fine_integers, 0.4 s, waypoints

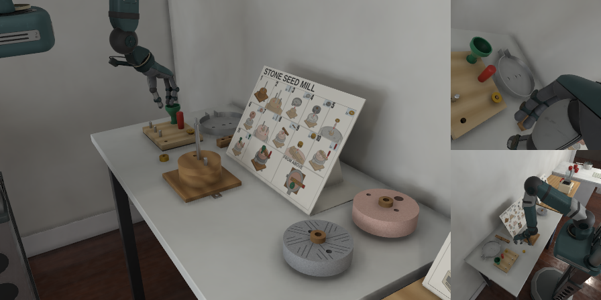R 446 91 176, 3 -10 -99, 94 34 0, 20, tips 15 29 125, 24 65 126, 6 64 125. Base. Camera 16 -1100 579, 43 80 -42, 87 -49 -5
44620,9129,17628,17620,24984,-898,2025,1513,2915,12489,2402,6457,12586,616,6423,12540,0,0,0

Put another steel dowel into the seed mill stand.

44957,19325,9509,12904,26882,-1179,2012,1519,2910,12486,2400,6464,12584,614,6419,12536,1,0,3
